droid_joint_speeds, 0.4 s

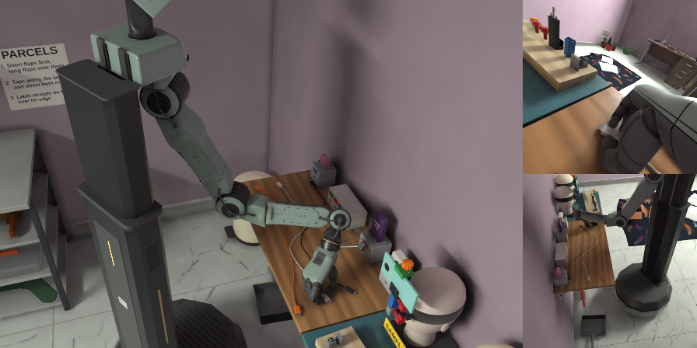R joints 56 21 70 -39 -105 130, 242 -499 -3, -4 -26 -96, -99 10 2, 7, tips 23 36 128, 24 72 131, 8 52 90, -13 48 80. Torso joints 672. Base. Camera -644 -1002 1244, 60 53 -60, 67 -74 2

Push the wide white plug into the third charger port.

[0.00, 0.00, 0.00, 0.00, 0.00, 0.00, 1.00, 0.002, 0.009, -0.005, 0.003, -0.010, -0.006, 0.000, 0.001, -0.006, 0.002, 0.000, -0.006, 0.000, 0.000, 0.000, 0.000]
